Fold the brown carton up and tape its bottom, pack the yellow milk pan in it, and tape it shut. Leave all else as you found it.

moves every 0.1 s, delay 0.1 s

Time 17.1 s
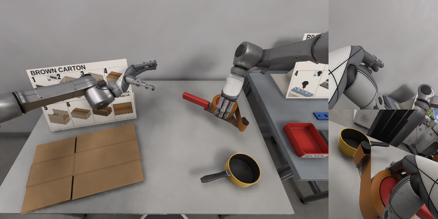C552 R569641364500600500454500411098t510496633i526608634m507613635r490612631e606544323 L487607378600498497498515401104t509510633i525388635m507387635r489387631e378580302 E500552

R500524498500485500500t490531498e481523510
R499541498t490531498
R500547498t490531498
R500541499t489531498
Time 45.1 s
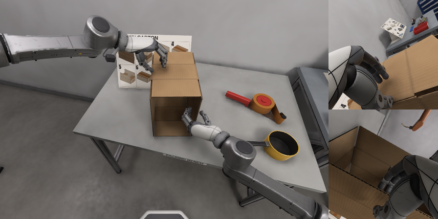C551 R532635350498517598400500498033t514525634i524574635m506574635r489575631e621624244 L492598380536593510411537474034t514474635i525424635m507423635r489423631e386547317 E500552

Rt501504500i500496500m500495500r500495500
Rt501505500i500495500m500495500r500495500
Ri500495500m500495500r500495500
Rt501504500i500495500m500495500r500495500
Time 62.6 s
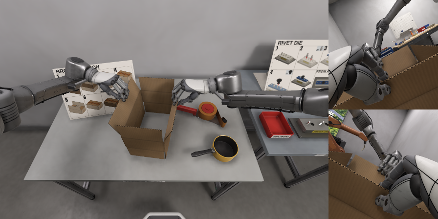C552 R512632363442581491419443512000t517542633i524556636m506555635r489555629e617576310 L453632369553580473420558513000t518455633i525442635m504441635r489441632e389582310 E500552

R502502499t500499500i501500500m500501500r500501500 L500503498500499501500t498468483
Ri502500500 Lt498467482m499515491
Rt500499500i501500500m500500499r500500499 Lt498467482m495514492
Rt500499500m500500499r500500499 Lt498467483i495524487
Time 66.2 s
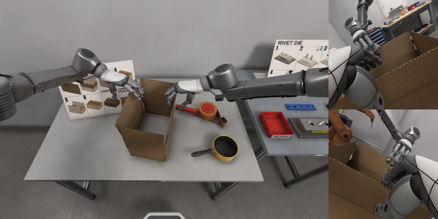C552 R511636361465593488407467517031t515527634i524574635m506576635r489576631e613559317 L458636370529593477407533517104t508518629i525382632m506380632r489380628e389573314 E500552

R499498498t500499500i500501500m500499500 Lt501493504i500512502m500511502r500511502
R500499498500500499500t500498500 Lt501491505i500510501m500511501r500511500
Ri500499500m500499500r500499500 Lt500496503i500505500m500506501r500506500
Rt501504500i500496500m500496500r500495500 Lt500496502i500504500m501505500r500505500
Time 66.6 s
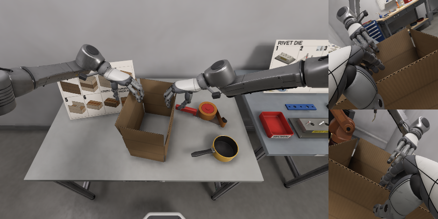C552 R510635361472595488405474518031t515527634i525574635m506574635r489575631e610554320 L459635370522595478405526518101t508512632i524397636m506394635r489394631e390570316 E500552

Rm500495500 Lt501495501i500503500m501505500r500506500
Ri500496500m500495500r500495500 L500499499i500504500
Rt500503500i500496500m500495500r500495500 Lm500505500r500505500
Rt500503500i500496500m500495500r500495500 Lt501497500i500503500m500505500r500506500
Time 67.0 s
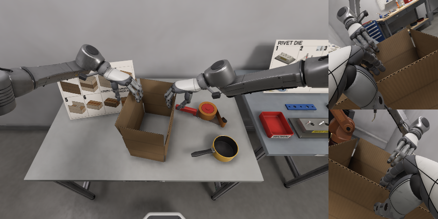C552 R510635361472595488405474518023t515531634i525570635m506570635r489570631e610554320 L459635370522595478405526518089t509506634i524401636m507400635r489402631e390570316 E500552

Ri500495500m500495500r500495500 Lt501496500i500504500m500505500
Rt500503500i500495500m500495500r500495500 Lm500505500r500505500
Rt500503500i500495500m500495500r500495500 Lt501497500i501503500m500505500r499505500
Rt501503500i500495500m500495500r500495500 Lt501496500i501504500m500505500r499505500
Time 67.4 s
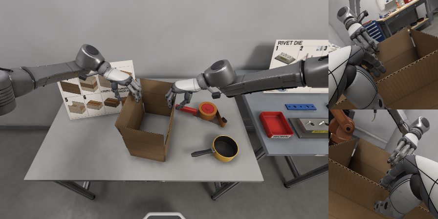C552 R510635361472595488405474518014t516534634i525564635m506564635r489564632e610554320 L459635370522595478405526518080t510502634i524406636m507406635r489408631e390570316 E500552

Rt501504500i500495500m500495500r500494500 Li500504500m500505500r500505500
Ri500495500m500495500r500495500 Lt501497500i500504500m500505500r500505500
Rt501504501i500495500m500496500 Lt501496500i500504500m500505500r500505500
Rt501503501 Lt501496500i500505500m500505500r500505500
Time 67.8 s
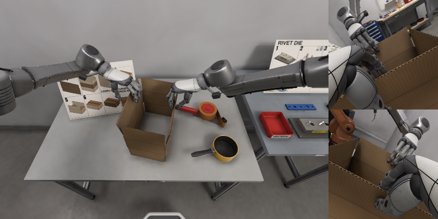C552 R510635361472595488405474518004t517538634i525558636m506558636r489557632e610554320 L459635370522595478405526518070t511497634i525410636m507413635r489414631e390570316 E500552

Rt500503499i499497499m500498499r500498499 Lt501496500i500505500m500505500r500505500
Rt502520491i497488494m500493496r500496498 Lt501496500i500505500m500505500r500505500
Rt504535481i495480489m499489493r500494497 Lt501495500i500505500m500505500r500505500
Rt506542476i495476487m499487493r500494497 Lt501495500i500506500m500505500r500505500
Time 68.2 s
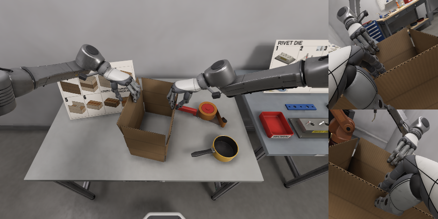C552 R510635361472595488405474518000t517540634i524555635m507555635r489556631e610554320 L459635370522595478405526518059t512493634i525416636m507419635r489421631e390570316 E500552

Rt505540477 Lt501494500i500506500m500505500r500505500
Rt505540477 Lt501494500i500506500m500505500r500505500
Rt505540477 Lt501494500i500506500m500505500r500505500
Rt505539478 Lt501494500i500506500m500505500r500505500
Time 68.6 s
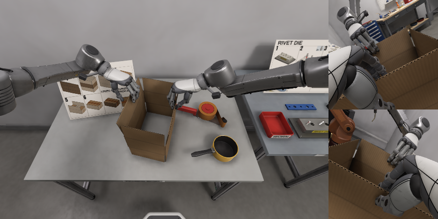C552 R510635361472595488405474518000t517542633i524555635m508555635r489555631e610554320 L459635370522595478405526518045t513486634i525424636m507425635r489427631e390570316 E500552

Rt505539478 Lt501494500i500506500m500505500r500505500
Rt505540478 Lt501494500i500506500m500505500r500505500
Rt505540477m497487493 Lt501494500i500506500m500505500r500505500
Rt505540478 Lt501494500i500506500m500505500r500499500
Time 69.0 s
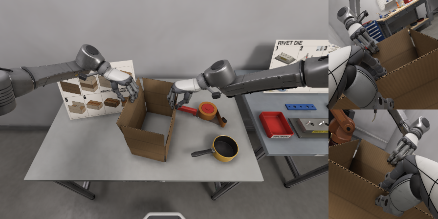C552 R510635361472595488405474518000t517542633i524555635m509555635r489555631e610554320 L459635370522595478405526518033t514480634i525430636m507431636r489432631e390570316 E500552

Rt505539478 Lt501494500i500507499m500506499
Rt505539477m501488493 Lt501495500i500502499m500501499r500498500
Rt505540477 Lt501495500
R501499499t505539478 Lt501495500m500499500
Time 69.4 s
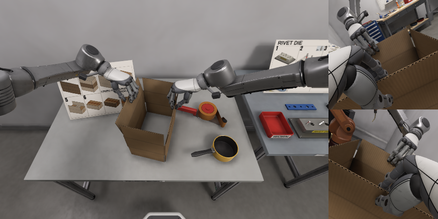C552 R510635361472595488405474517000t517542633i524555635m505555635r489555631e610554320 L459635370522595478405526518019t515472634i525437636m507436635r489432631e390570316 E500552

Rt505539478 Lt501495500
Rt505539478m497487493 Lt501495500
Rt505539478 Lt501496500i499500500
Rt505539478 Lt501496500
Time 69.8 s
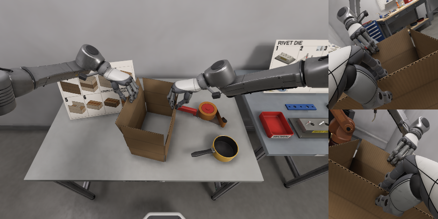C552 R510635361472595488405474518000t517542633i524555635m509555635r489555631e610554320 L459635370522595478405526518015t516466634i525436635m507435635r489432632e390570316 E500552

Rt505539477m496487492 Lt501496500
Rt505539477
Rt505539478 Lt501497500
Rt504539478 Lt500497500i501500500
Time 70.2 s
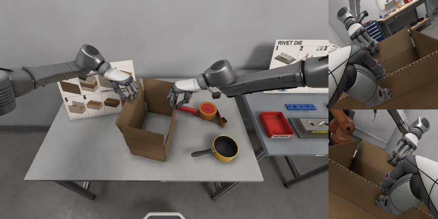C552 R510635361472595488405474518000t517542633i524555635m508555635r489555631e610554320 L459635370522595478405526518010t517461634i524435635m507435635r489432632e390570316 E500552

Rt504539478 Lt500497500
Rt504539478 Lt500497500
Rt504539478 Lt500497500
Rt504539478 Lt500497500
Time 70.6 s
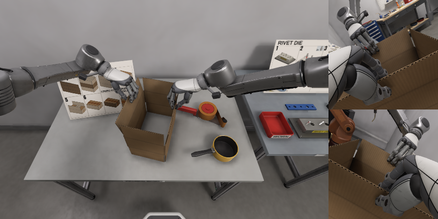C552 R510635361472595488405474518000t517542633i524555635m508555635r489555631e610554320 L459635370522595478405526518007t517458634i525435635m507435635r489432632e390570316 E500552

Rt504539478 Lt500499500i499501500r500501500
Rt504539478 Lt501488495i498508497m500505498r500502499
Rt504539478 Lt503474487i497517493m499509496r500505498
Rt504539478 Lt505463477i497524489m499513494r500506498
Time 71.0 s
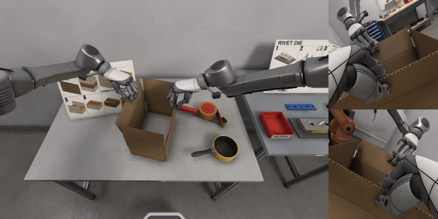C552 R510635361472595488405474517000t517542633i524555635m508555635r489555631e610554320 L459635370522595478405526518000t518452633i524437635m507436635r489433631e390570316 E500552

Rt504539478r500496498 Lt504465478
Rt504539478 Lt504466478
Rt504539478 Lt504466479i501524489
Rt504539478r500495498 Lt504467479m500512494
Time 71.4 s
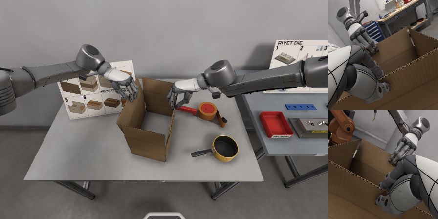C552 R510635361472595488405474517000t517542633i524555635m508555635r489555631e610554320 L459635370522595478405526518000t519450632i520437634m506437635r488436630e390570316 E500552

Rt504539478 Lt503467479r500504499
Rt504539478 Lt503467479
R501495500500499502500t504539478 L498495497500498498500t503467479
R501490501501497505500t504539478m498486492 L495490496500496495500t503467479
R499491504501494504500t504539478 L491490493500493496500t503467479
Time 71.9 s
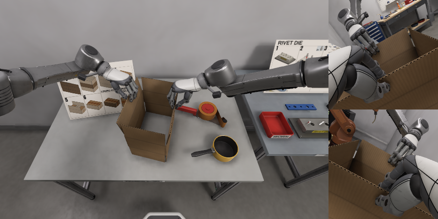C552 R510634361470595487405472516000t517542633i524555635m507555635r489555631e610554319 L459634370524594478406528517000t519450632i521437635m507437634r488436630e389570315 E500552

R495495508500491502500t504539478 L489495489499491498500t503467480
R492499510500490500500t504539478m501488493 L488499488499489499500t502467480r500504499
R491500510500490500500t504539478r500494498 L489500489500489500500t502467480
R494503506500493498500t503539478 L494503492500492502500t502467480
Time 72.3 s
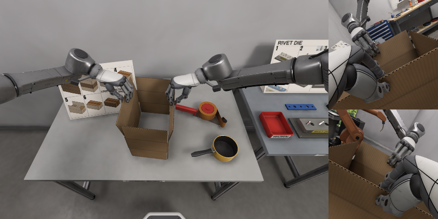C552 R508633365469594484405469503000t517542633i524555635m505555635r489555631e606556322 L455633367530594481405531504000t519450632i521437635m507437634r488436631e381570309 E500552

R497507501500498497500t502534483i496480490m501489494r500495498 L499507495500496503500t501471483i500521490m499510495
R500506499500500497500t501515495i498491497m500495498r500498499 L502506498t500487494i500509497m499504498r500502499
Rt500499500i500501500m499500500r500501500 Lt500501500i500499500m501500500r500499500
Rm498501500 L501499499500500501500m501499500
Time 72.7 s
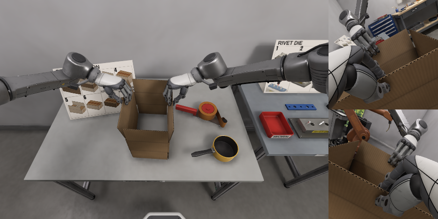C552 R507635366473594482404472499000t517541633i524555635m507555635r489555631e601556325 L454635365528594483404528500000t519451632i521437635m507437635r488436631e378570306 E500552

Rr500501500 Li500499500r500499500
Rt500500499i500501499m499501499r500501499 Lt500500499m500499500r500499500
Rt500499499i500502499m499502499r500503499 Lt500501500i500498500m500498500r500497500
Rt499495500i500508500m499508500r500507500 Lt499508500i500493500m500495500r500494500
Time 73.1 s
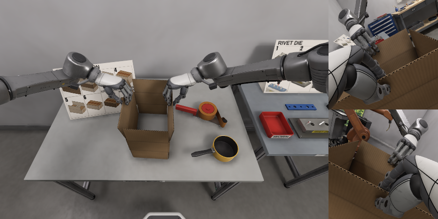C552 R507635366473595482404473499002t517539633i524558635m504557635r489557631e600556325 L454636366527595482404527500002t518453632i521435635m507434635r488435631e378569306 E500552

Rt499491501i500513500m500511500r500510501 Lt497516502i501488500m499491500r500491500
Rt498489501i500513500m500511500r500513501 Lt497519501i502487500m499489500r500489500
Rt498489500i500511500m501512500r500507500 Lt497517501i502487500m499489500r500488500
Rt498489500i500510500m502512500r500511500 Lt498514500i502489500m500489500r501488500
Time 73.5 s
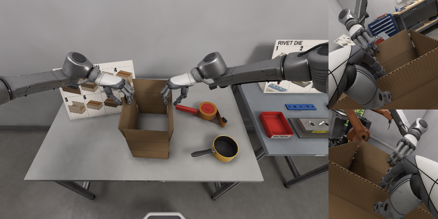C552 R507635366473595482404473499024t515529634i524571635m504569635r489570632e600556325 L454635366527595483404527499031t515469633i523422635m507424635r488423631e378569306 E500552

Rt498489500i500510500m502512500r500512500 Lt498513500i501489500m500489500r501489500
Ri500508500m501508500r500512500 Lt498511500i501491500m500490500r500491500
Rt499497500 Li501495500m500495500
Li500499500m500499500r500499500
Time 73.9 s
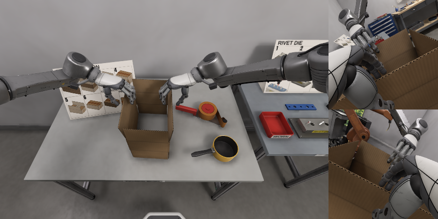C552 R507635366473595482404473499049t513518634i524582635m506583635r489583632e600556325 L454635366527595482404528499059t513485634i524409635m506410635r489410631e378569306 E500552

Li500502500m500501500r500501500
Li500503500
Lm500501500
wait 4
R502499498 L502499498
hold
hold
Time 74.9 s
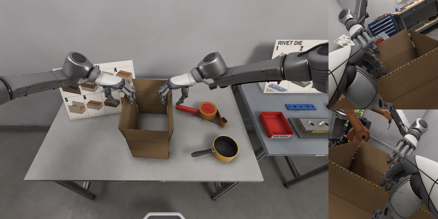C552 R507635366473595482404473499049t513518634i524583635m506583635r489584632e600556325 L454635365527595482404528499060t512487634i525411635m506411635r489410631e378569306 E500552

hold
R506481499 L495477499
R511464498t500501500i500499500r500499500 L489457499501499500500t500502500i500499500m500498500r500499500
R512460494501502501500t500504500m500499500 L490456499502495498500i500498500r500498500
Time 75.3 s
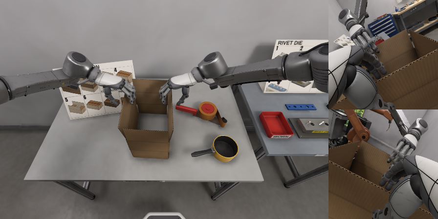C552 R508633366473595482404473499049t513518634i524583635m506583635r489584632e602554324 L454633365527595482404527499060t512487634i525411635m506411635r489410631e377568305 E500552

R511469488502505503500t500501500r500498500 L495469499503491496500r500499500
R509482483504508505500t500503500i500497500m500497500r500497500 L499482501504487495500t499504500i500496500m500496500r500496500
R508493478505510507500t500509499i500495500r500494500 L502491502506484494500t500501500i500499500m500499500r500499500
R507498475505512508500t500500501i500500501m500499500r500498500 L504495503506483493500t499504500i500496500m500496500r500496500
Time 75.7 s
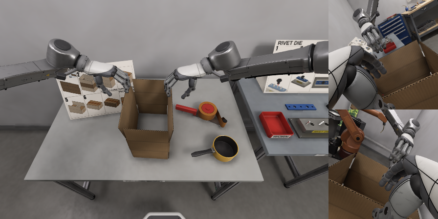C552 R512620362469594488405469505046t514520634i524582635m506582635r489582632e612546319 L451619367533594490406532489065t512489634i525409635m506409635r489408631e369561300 E500552

R507499473505513509500t500501500i500499500m500497500r500497500 L504495502506483492500t500501500i500499500m500499500r500499500
R506499472505513509500t500502500i500496500m500496500r500496500 L504494502507483493500t499504500i500496500m500496500r500496500
R506499472506512509500m500496500r500494500 L505494501507483493500t500501500i500500501m500499500r500499500
R505500473506512509500t501504500i500496500m500496500r500494500 L505495502507483493500t499504500i500497500m500497500r500496500
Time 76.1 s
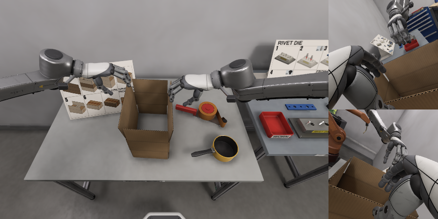C552 R514619352457590501412457519039t514524634i524579635m506578635r489578632e627555306 L453616369542590508414542470070t512492634i525406635m506406635r488405631e363564290 E500552

R505501473506513508500t500503500i500496500m500496500r500495500 L505496502507483493500t500501500i500499500m500499500r500499500
R505501474506513508500t500503500i500496500m500496500r500495500 L505496503506483494500t499504500i500496500m500496500r500496500
R504501473506513508500t501504500i500496500m501496500r500495500 L506497504505483495500t500501500i500499500m500499500r500499500
R501503473505513507500i500496500m501496500r500496500 L508497505503483496500t499504500i500496500m500496500r500496500
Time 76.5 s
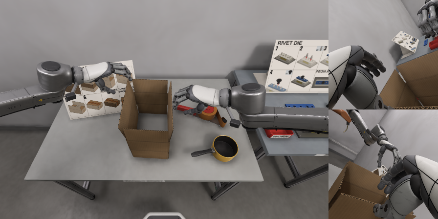C552 R516619344450585515420447529030t515528634i524574635m506574635r489571632e637572289 L454614371546586525426552457075t511495634i525403635m506403635r488402631e359571283 E500552

R497505474504514506500t500503500i500496500m500496500 L510498505501484498500t500501500i500499500m500499500r500499500
R492507474503515504500t500503500i500496500m500496500 L511499507499485500500t499504500i500496500m500496500r500496500
R488510474502515503500t500503500i500497500m500496500 L513499509497485501500t499507500i500494500m500493500r500494500
R484512474500515501500t501503500 L514499510495485502500t498510500i500492500m500490500r500491500
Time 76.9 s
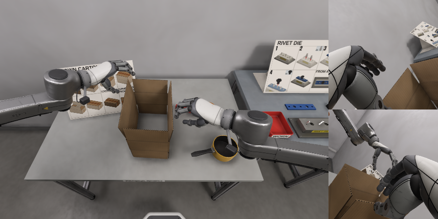C551 R516620334447579531432439540021t515531634i524568635m507569635r489567632e638593272 L457613375542583537441556442081t511498634i525400635m507400635r488399631e360571284 E500552

R481513474499516499500t500508498i500496499m500498499 L514500511493486504500t498510499i500492500m500489500r500491500
R480513473499516498500t501516495i499491497m500496498 L515501512490487506500i500492499r500492500
R479513473499516498500t500500501i500500501m500500501 L516502513488487507500
R479513474499516499500t499500500i500500501m500500501 L516502514488487508500
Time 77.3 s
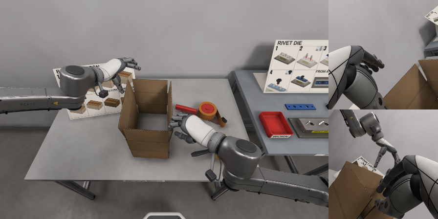C552 R508626323457579543444439556007t517541632i524562634m507565634r489567632e628612263 L463614380530588536454546424104t509510633i525388635m507387635r488388631e366558297 E500552

R479513476499516499500t498491503i501505502m500502501 L517503514488487508500
R479512482498516498500t499496501 L517502513487487508500t500501500
R479510490498515498500 L517502513487487508500
R479508499498515498500e447527493 L517503514487487508500
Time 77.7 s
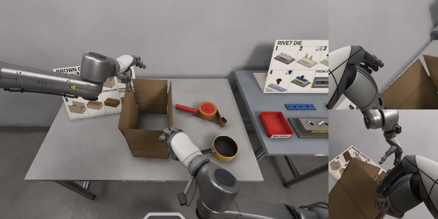C551 R500631314469581550459441569012t516536634i525565636m507565635r489567632e608632251 L469617386515596523467527410104t509511633i525386634m507386635r488385631e379545312 E500552

R478507505497516499500e445523497 L517506514487487508500
R478505509497516499500 L516513509487487506500
R479505509498516499500 L514521504487486505500
R479505509498516499500 L513530498488486503500
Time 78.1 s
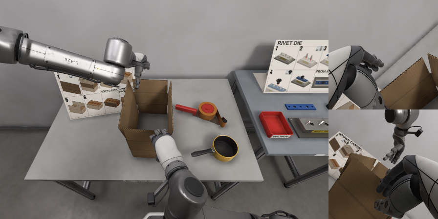C552 R492635315482583553475444579013t516536634i525566636m507566635r489567632e584642248 L475621391503600505483506402104t509511633i525386634m507386635r488385631e396537323 E500552

R480505508498515499500 L511533495489487502500
R487503504498509499500 L507523496493492501500
R495500501 L504508498497497501500
hold
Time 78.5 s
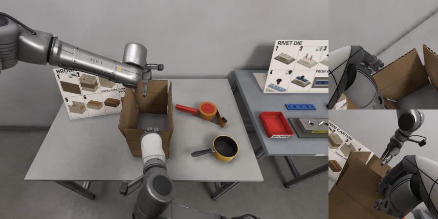C552 R485637319494585553490447584014t516536634i525566636m507566635r489567632e565645246 L479633390500599490500490401104t509511633i525386634m507386635r488385631e408542328 E500552

hold
L501498499501500500500
hold
R500499502 L500500496
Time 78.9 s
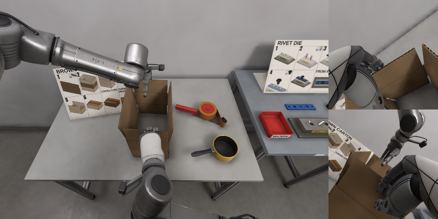C552 R484637319494585552490447584013t516536634i525566636m507565635r489567632e565645246 L479633390500599489501489401104t509511633i525386634m507386635r488385631e408542329 E500552

R501499508e501499510 L501500490
R501499513e501498514 L501498485498500500500
R501499515e500498514 L501496484496500500500
R500500516e499498513 L501496483494500500500t500501500m500499499r500499499
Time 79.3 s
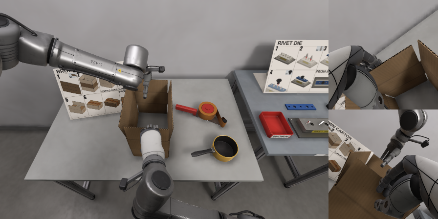C552 R485637322494585552490447584013t516536634i525566636m507565635r489567632e565645249 L479633386500599489501489401104t509511633i525386634m507386635r488385631e407542328 E500552

R501502517m500502501e500498513 L500498482494500500500i500501500
R501504517m500504502 L500501481495500500500t500502498i500499498m500499498r500498499
R501507517m500506502 L501504481496500500500i500498498m500499499r500498499
R501510515m500506502 L502507480t500502499i500496497m500499499
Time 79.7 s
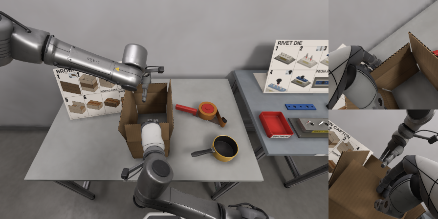C552 R484638329494585552490447584011t516536634i525565635m507562634r489567632e565644253 L479633379500598481501481402104t509512632i525384634m507384634r488384630e406540328 E500552

R501513513 L501510480t499505498i500494495m500497498r500496497
R501515510i500503500 L501512481i500492494m500498498r500497498e500507500
R501515508 L501513482500500500500t499506497i501489491m500496496r500494496e499507500
R502514505 L501514483502500500500t500501499i500497496m500501500r500499499
